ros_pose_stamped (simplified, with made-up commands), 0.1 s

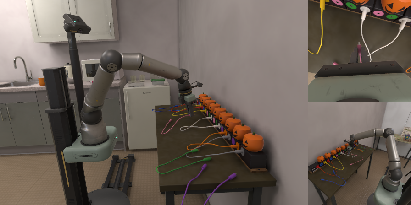R 604 -29 75, 23 8 -97, 32 -95 0, 10. Base. Camera 402 -1018 418, 0 97 -26, 100 -1 -5
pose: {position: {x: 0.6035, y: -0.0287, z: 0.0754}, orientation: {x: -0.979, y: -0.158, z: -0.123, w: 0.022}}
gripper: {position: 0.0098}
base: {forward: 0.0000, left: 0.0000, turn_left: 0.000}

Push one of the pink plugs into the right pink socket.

pose: {position: {x: 0.6465, y: -0.0494, z: 0.0714}, orientation: {x: -0.991, y: -0.047, z: -0.124, w: 0.008}}
gripper: {position: 0.0005}
base: {forward: -0.0001, left: 0.0000, turn_left: 0.000}
